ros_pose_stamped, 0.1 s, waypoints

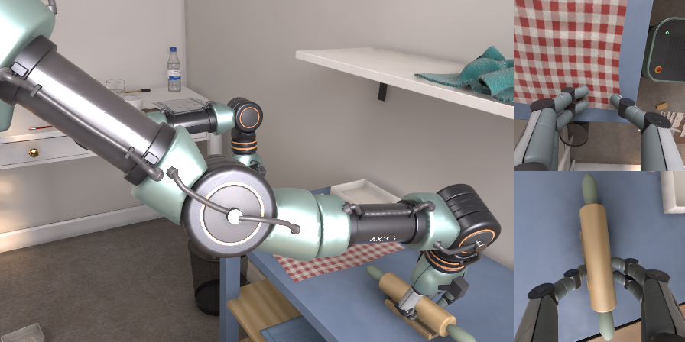R 666 -337 40, 27 30 -91, 96 -7 26, 32, tips 0 -24 145, 12 24 146, -12 26 147. L 571 128 17, 1 -7 -100, -100 0 -1, 31, tips 0 25 145, 12 -23 147, -12 -23 146. Base. Camera 121 -727 529, 45 80 -39, 88 -47 3
right_pose: {position: {x: 0.6660, y: -0.3375, z: 0.0398}, orientation: {x: -0.701, y: -0.683, z: -0.206, w: 0.017}}
right_gripper: {position: 0.0319}
right_thumb: {thumb_x: 0.0000, thumb_y: -0.0243, thumb_z: 0.1453}
right_index: {index_x: 0.0115, index_y: 0.0237, index_z: 0.1463}
right_middle: {middle_x: -0.0115, middle_y: 0.0256, middle_z: 0.1466}
left_pose: {position: {x: 0.5708, y: 0.1279, z: 0.0173}, orientation: {x: 0.706, y: -0.708, z: 0.028, w: 0.020}}
left_gripper: {position: 0.0310}
left_thumb: {thumb_x: 0.0000, thumb_y: 0.0247, thumb_z: 0.1454}
left_index: {index_x: 0.0115, index_y: -0.0233, index_z: 0.1468}
left_middle: {middle_x: -0.0115, middle_y: -0.0234, middle_z: 0.1462}
base: {forward: 0.0000, left: 0.0000, turn_left: 0.000}

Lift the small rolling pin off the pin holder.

right_pose: {position: {x: 0.6612, y: -0.3068, z: 0.0614}, orientation: {x: -0.698, y: -0.685, z: -0.206, w: 0.016}}
right_gripper: {position: 0.0147}
right_thumb: {thumb_x: 0.0000, thumb_y: -0.0065, thumb_z: 0.1393}
right_index: {index_x: 0.0115, index_y: 0.0116, index_z: 0.1426}
right_middle: {middle_x: -0.0115, middle_y: 0.0105, middle_z: 0.1426}
left_pose: {position: {x: 0.5699, y: 0.1280, z: 0.0167}, orientation: {x: 0.709, y: -0.705, z: 0.029, w: 0.017}}
left_gripper: {position: 0.0312}
left_thumb: {thumb_x: 0.0000, thumb_y: 0.0244, thumb_z: 0.1451}
left_index: {index_x: 0.0115, index_y: -0.0237, index_z: 0.1468}
left_middle: {middle_x: -0.0115, middle_y: -0.0248, middle_z: 0.1470}
base: {forward: 0.0005, left: -0.0001, turn_left: 0.000}
